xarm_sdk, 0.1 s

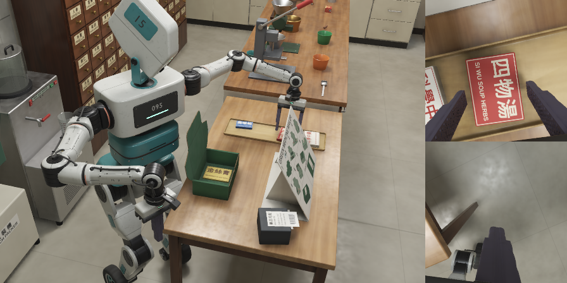R 500 -260 942, 0 0 -100, 1 -100 0, 0. L 259 688 840, 8 -15 -98, -87 -49 1, 92. Base. Camera 1352 -806 2033, -60 55 -58, 66 75 2
right.set_servo_cartesian([499.8, -259.6, 942.3, 180.0, -0.2, 0.6])
right.set_gripper_position(0)
left.set_servo_cartesian([259.0, 688.1, 839.6, 179.6, -10.0, -60.7])
left.set_gripper_position(608)
base.move(0.0, 0.0, 0.0)

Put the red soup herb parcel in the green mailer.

right.set_servo_cartesian([499.6, -260.0, 942.4, 180.0, -0.1, 0.6])
left.set_servo_cartesian([259.0, 688.1, 824.6, 179.8, -10.0, -60.7])
